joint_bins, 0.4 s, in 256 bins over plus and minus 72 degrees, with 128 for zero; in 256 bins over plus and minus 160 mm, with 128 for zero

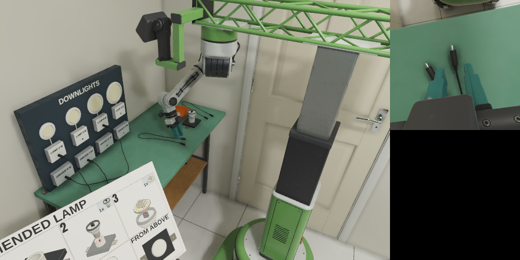R joints 63 80 -137 121 73 -68 -121, 594 -99 61, -36 -4 -93, -10 100 0, 28. Torso joints 592. Base. Camera -165 960 961, 44 -71 -55, -84 -54 2

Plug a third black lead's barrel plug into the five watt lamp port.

131 123 127 126 123 126 127 76 127 128 128 128
